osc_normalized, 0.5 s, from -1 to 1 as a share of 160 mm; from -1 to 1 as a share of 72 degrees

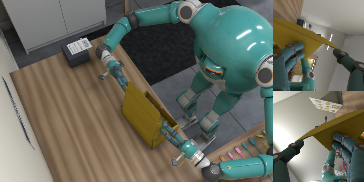R 548 -124 193, 14 99 10, -23 13 -97, 65, tips 0 -42 145, 12 40 147, -12 40 146. L 550 127 196, 11 -99 10, 23 13 96, 65, tips 0 42 146, 12 -41 146, -12 -40 146. Base. Camera 948 420 1199, -35 -42 -84, -79 62 2

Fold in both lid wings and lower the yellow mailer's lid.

[0.038, 0.082, -0.013, -0.234, 0.154, -0.046, -0.03, 0.000, 0.000, 0.000, 0.000, 0.000, 0.000, 0.000, 0.002, 0.006, 0.028, -0.097, -0.007, 0.231, 0.147, 0.050, -0.03, 0.000, 0.000, 0.000, 0.000, 0.000, 0.000, 0.000, 0.000, 0.000, 0.000, 0.000, 0.000]
